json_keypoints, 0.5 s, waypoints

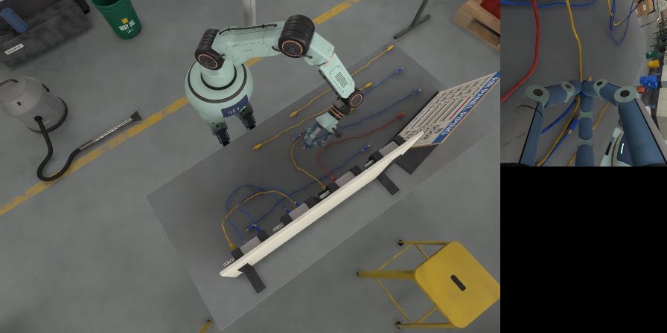R 470 145 930, 11 -82 -56, -82 -39 42, 5, tips 0 -11 146, 6 3 143, -10 11 146. Base. Camera 844 -285 2083, -35 13 -93, 54 84 -8
{"arm": {"points": [457.4, 244.3, 996.5, 480.8, 150.3, 924.5, 460.0, 140.4, 935.2], "thumb": [0.0, -11.0, 145.7], "index": [5.9, 2.7, 143.3], "middle": [-10.0, 10.6, 146.4]}, "base": [0.0, 0.0, 0.000]}

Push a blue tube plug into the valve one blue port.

{"arm": {"points": [426.1, 195.3, 1038.1, 496.6, 122.7, 972.9, 486.5, 107.8, 981.7], "thumb": [0.0, -5.7, 143.2], "index": [4.1, 2.1, 142.5], "middle": [-3.8, 2.5, 142.4]}}
